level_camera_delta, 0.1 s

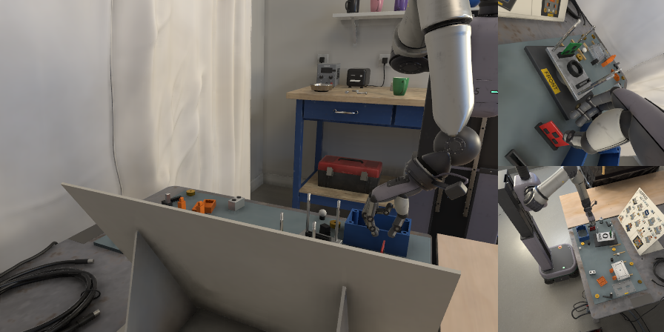R 259 329 616, -1 100 0, -93 -1 36, 16, tips 12 25 105, 20 54 106, 6 53 105, -8 34 56. Base. Camera 1146, 0 31 95, 100 0 0

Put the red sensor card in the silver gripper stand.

R503514501500509500501t500500500i500500500m500500500r500500499 B500500500
